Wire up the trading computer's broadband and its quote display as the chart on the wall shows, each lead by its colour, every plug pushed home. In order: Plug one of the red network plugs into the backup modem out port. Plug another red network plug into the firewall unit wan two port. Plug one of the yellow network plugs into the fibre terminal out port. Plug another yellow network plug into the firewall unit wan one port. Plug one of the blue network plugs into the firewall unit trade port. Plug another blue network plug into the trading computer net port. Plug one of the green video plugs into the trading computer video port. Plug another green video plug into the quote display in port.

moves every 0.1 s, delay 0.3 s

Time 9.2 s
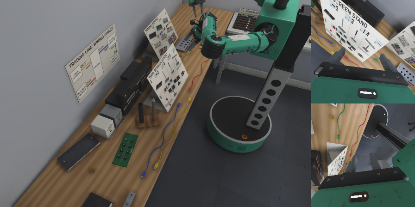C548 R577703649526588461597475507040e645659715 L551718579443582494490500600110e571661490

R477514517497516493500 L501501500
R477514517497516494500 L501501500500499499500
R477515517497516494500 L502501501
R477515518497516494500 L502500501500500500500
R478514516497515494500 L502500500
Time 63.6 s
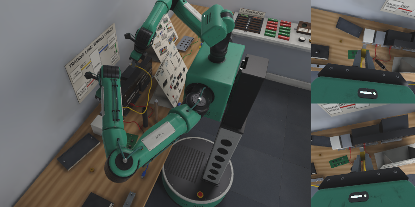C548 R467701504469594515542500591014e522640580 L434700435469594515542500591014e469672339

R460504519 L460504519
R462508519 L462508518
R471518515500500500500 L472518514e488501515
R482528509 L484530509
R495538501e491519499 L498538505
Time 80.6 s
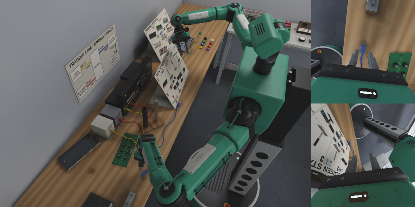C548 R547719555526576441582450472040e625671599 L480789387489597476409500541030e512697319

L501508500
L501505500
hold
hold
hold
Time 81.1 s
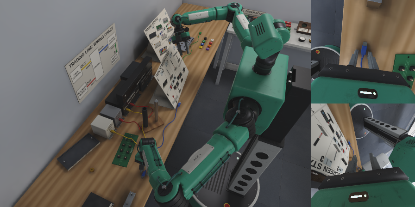C548 R547719555526576441582450472040e625671599 L480796387489597477409500542030e511700321

L501500500500500500470
hold
hold
hold
R497499501 L500498500
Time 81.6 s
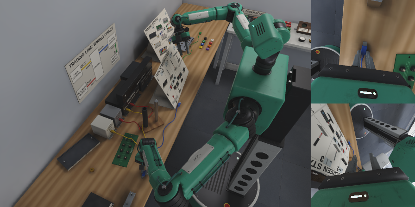C548 R547719555526576441582450472040e625671599 L480796387489597477409500542014e511700321

R491500504 L500494500
R481500509 L500486498
R470501514 L500477494
R461501517 L499470488
R457502518e454498487 L498466480
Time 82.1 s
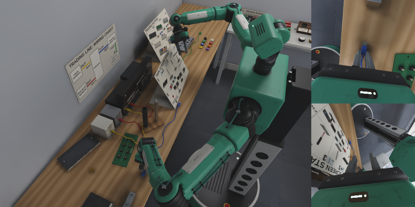C548 R542719557526576441582450472040e620671599 L480794387489597477409500542014e512699320

R455502519 L497466473
R456503519 L497471467
R463508515 L496477462
R474516507 L495484460
R485520501 L496487460499500501500
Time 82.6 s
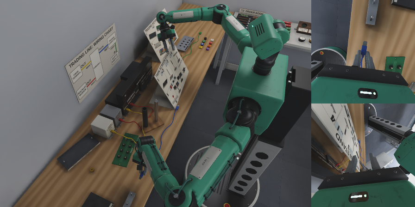C548 R517721568526576441582450472040e597672592 L478776374490597477409500542014e523691309

R496518496 L497490463
R502513496 L497492469
R503506498 L498494478
L499496488
L500498495
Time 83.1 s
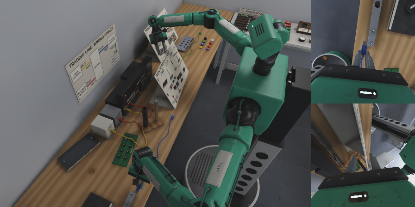C548 R512730568526576441582450472040e589676589 L476771354489597477409500542014e537686299

hold
hold
hold
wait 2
L501499501
R502499501
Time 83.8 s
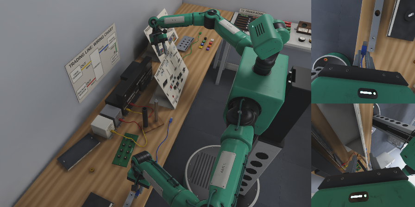C548 R512730568526577441582450472040e589676589 L475770352489597477409500542014e539685298

hold
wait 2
R503502497500501500500
R505506494500502500500
R508510491500502500500
R509513489500502500500e505501503
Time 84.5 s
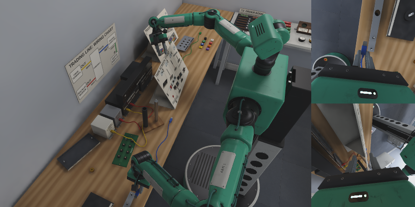C548 R512731567526577441582450471040e590677589 L475770352489597477409500542014e539685298

R508513489e504501502
R506511490e501504501
R504509493e500505500
R503506495e500505500
Re500504500
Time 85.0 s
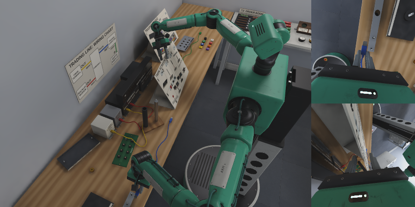C548 R515738562525577441581450469040e593678591 L475770352489597477409500542014e539685298

Le498500501
Re498499498
R501499500500500500460 Le499503501
Re498500499
hold
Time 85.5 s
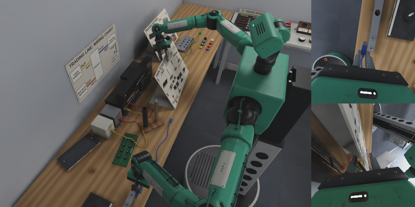C548 R515739561524577441581450469040e594679591 L475771352489597477409500542014e539685298

hold
L501499501
hold
hold
R502501499
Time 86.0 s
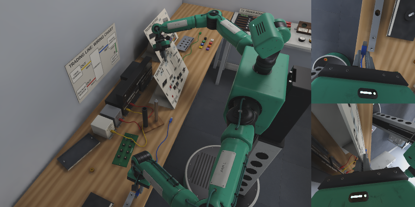C548 R516738561525576440581450470003e593679591 L475770352489597477409500542014e538684298

R504500497501502500500
R508499493
R512498489501502501500
R515498487501502501500
R517499486501503500500
R516500486501503499500
R513501488
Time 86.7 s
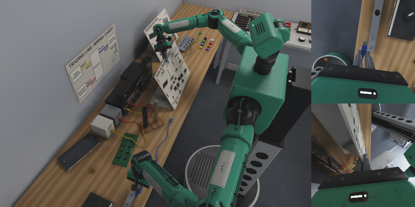C548 R520738556522577440580451467003e599678593 L475770353489597477409500542014e538684298

R509502493501501500500
R506502496
R503502498501500500500
hold
hold
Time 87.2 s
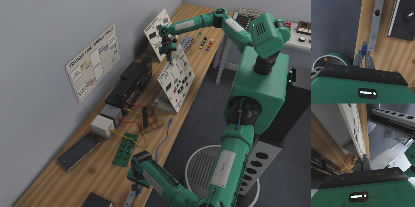C548 R525738551520576438579450464003e605678596 L475770352489597477409500542014e538684298

R501501500501500500537
hold
hold
hold
hold
hold
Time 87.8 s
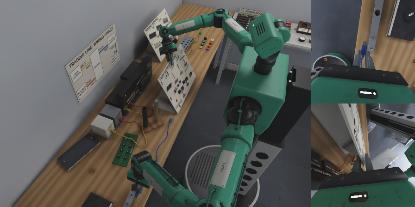C548 R525739551521576439579450464040e604679595 L475770353489597477409500542014e538684298

R501498502
R500495504
R499490507e499495499
R497484511e497492498
R496480515e497493498
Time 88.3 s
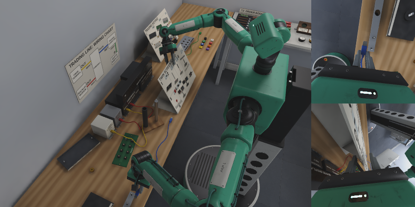C548 R525737552521577439579450464040e605678595 L475770353489597477409500542014e538684298

R496480515e497493498
R497483513
R498488509
R499493506
R501497502
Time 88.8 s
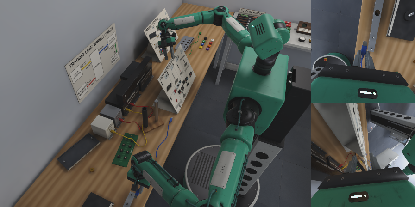C548 R522728559521577439579450464040e604674595 L475770353489597477409500542014e539685298

hold
hold
hold
R499498494502499501490
R497495485505499502500
R494492472509498503500
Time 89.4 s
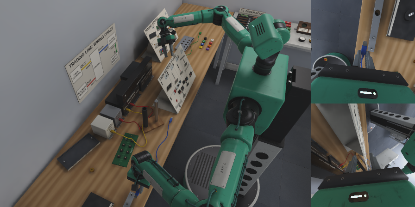C548 R522727560521577439579450464040e603674595 L475770353489597477409500542014e539685298

R493490462512497503500
R494490455513497503500e482479489
R496492451514497503500e478477486
R499494450514497503500e477478484
R501496451514497503500e474479481
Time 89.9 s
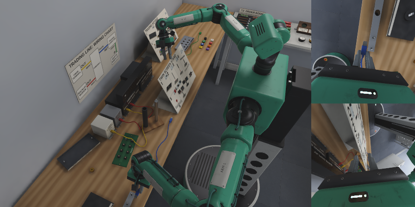C548 R518723542519588457583462459030e598667592 L475770352489597477409500542014e539685298

R503497451514497503500e472479478
R504497450513497503500e470478474
R506499450513496503500e468478470
R506500450513496503500e467478466
R506501452513497502500e466480461
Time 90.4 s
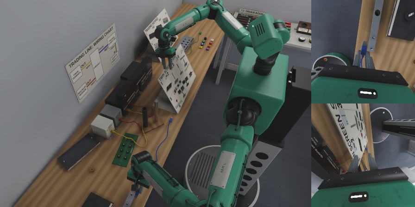C548 R518722514516597483587478456030e584654581 L475770352489597477409500542014e539685298

R506503453512497502500e467482458
R506512460510497502500
R505524468509498502500
R505537475507498502500
R504545480506498502500
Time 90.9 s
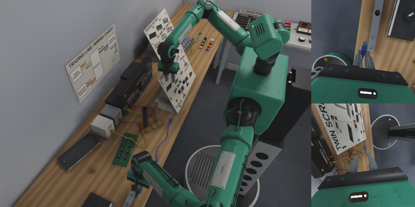C548 R520726490513599506590491457030e566644560 L475771352489597477409500542014e539685298

R504548483505499501500
R503548483505499501500e475521470
R502549483505498501500e476523468
R502550484505498502500e478527470
R502550489504499502500e482530476
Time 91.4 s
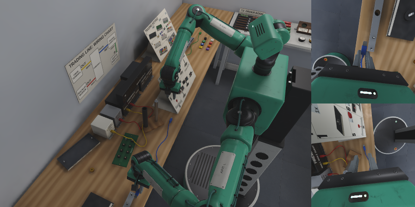C548 R521748480512598517591497459030e552652544 L475770353489597477409500542014e539685298

R501550495e485532479
R501549500501500500500
R501545504
R500534505
R500521504
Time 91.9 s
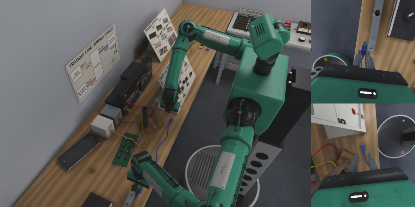C548 R521779475510597524592500460030e543668532 L475770352489597477409500542014e539685298

R501510502
hold
hold
R502504501500499500500
R502509501500498500500
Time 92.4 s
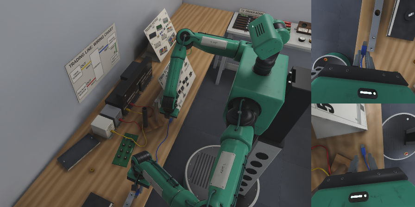C548 R521787476510597524592500461030e541676531 L475770352489597477409500542014e539685298

R503514500500498500500
R503517500500498500500
R502516500
R502512500e500517502 Le497501501
R501508500e502517506
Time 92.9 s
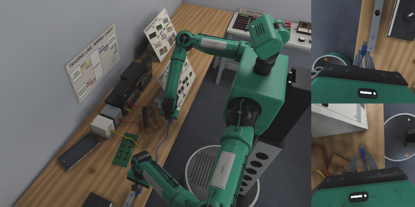C548 R521794476510597524593500463030e541680530 L475770352489597477409500542014e539685298

R501505500e502513506
R501502501
hold
hold
hold
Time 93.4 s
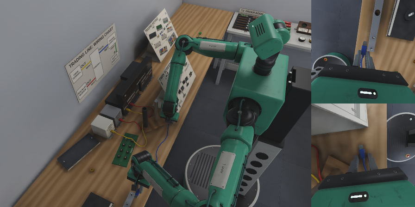C548 R521797476509597524593500463029e541686532 L476771353489597477409500542014e539686298

R501502501499500500470
hold
R502502501500500500500
hold
L502498501500501500500
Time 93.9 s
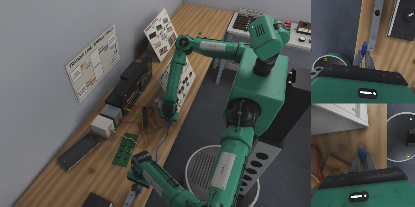C548 R521797476509597524593500463014e542686532 L475770352489597477409500542014e539686298

R502498500 L502495505500503500500
R502492500 L503490510500505500500
R502482501500498500500 L505483518500509500500
R502473503500495500500 L507477525500512500500
R502468506500491500500 L508474529500515500500
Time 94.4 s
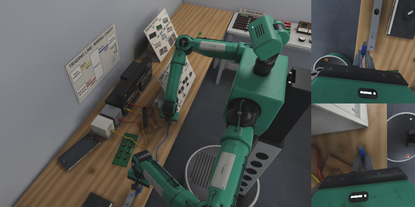C548 R521796476509597524593500464014e542685532 L476769354488597477411500546014e539686298

R503464511500488500500 L507472532500516500500e489498506
R504462513500485500500 L508471533500517500500e487498507
R504462514500483500500 L508471533500517500500e486499507
R504462515500483500500 L508472533500517500500e483500509
R504460515501483500500 L508471533500516500500e481499511
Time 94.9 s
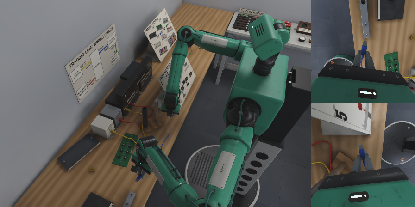C548 R522778480504597525598500481014e544671538 L479755370483597482427500569014e535685300

R504461516501482500500 L508471534500516500500e480498512
R504461516500482500500 L509471534500517500500e479497513
R504460515500482500500 L509471534500517500500e478496515
R505461515500483500500 L509471533500517500500e478495516
R504461515500483500500 L508472533500517500500
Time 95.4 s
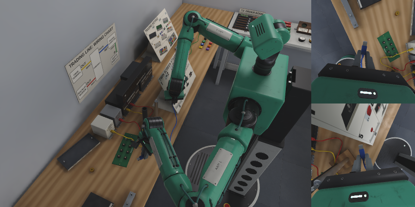C548 R524758488496597525599501515014e553654548 L483740388478597488452500588014e525684306

R504461515501483500500 L508472533501517500500
R504461515501482500500 L509471534501517500500
R504462514500482500500 L509471533500516500500e477489523
R504461514500483500500 L509472533500516501500e478487524
R505461515500483500500 L509472534500517500500
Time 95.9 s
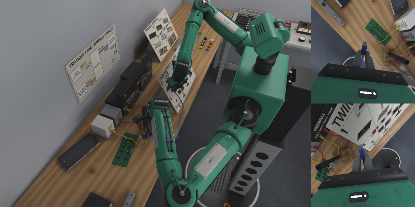C548 R526736496487597523589500546014e566641559 L487724406475597496482499598014e514681316

R505461514500482500500 L509471534500517500500
R504461514500483500500e529488517 L509471533500516500500
R504461514501483500500 L509471533501517500500
R505461514501482500500 L509472533501517500500
R505464513500483500500 L508473531500516500500
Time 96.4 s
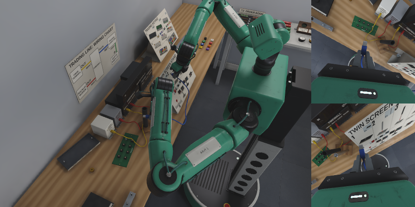C548 R527713504480597517566501575014e583634570 L492708425475597504516500599014e503674330

R504467513500485500500 L508476528500514500500
R503475510500489500500 L506481522500510501500
R503483505500493500500e510498504 L504488513500507501500
R502492501 L503494505
R501497499501499500500 L502498500501501500500
